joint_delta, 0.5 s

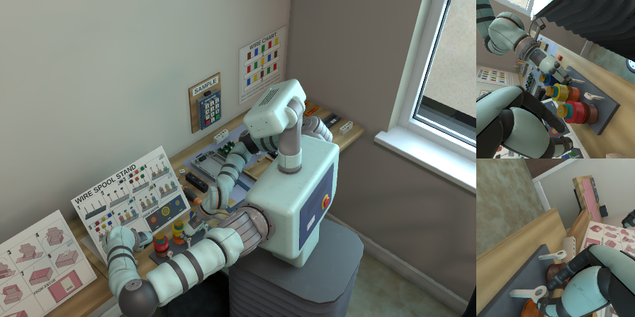R joints 60 21 -83 112 40 -75 48, 342 94 76, 36 -8 -93, 22 98 0, 5, tips 13 26 105, 13 51 106, 6 36 62. L joints 45 92 -59 119 134 -46 -80, 389 269 177, 37 -9 -93, 22 97 0, 1, tips 12 -29 104, 13 -49 105, 5 -36 63. Torso joints 289. Base. Camera -379 940 1441, 39 -63 -67, -85 -52 0

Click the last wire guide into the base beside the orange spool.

R505502506510512488503497t501502500i501498499m500500500 L500500500500500500500501t500499500i499500500m500500500 B500500500
